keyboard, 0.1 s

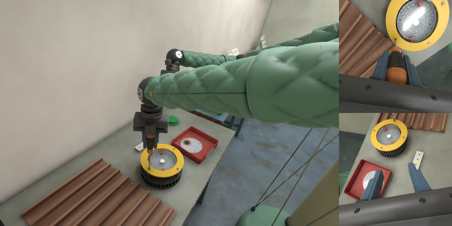R 31 394 792, -9 70 -70, -99 0 13, 50. L -28 438 474, 0 100 0, 100 0 0, 27. Base. Camera 658, 5 53 84, 100 -9 0

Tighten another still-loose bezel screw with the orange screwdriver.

L> x26
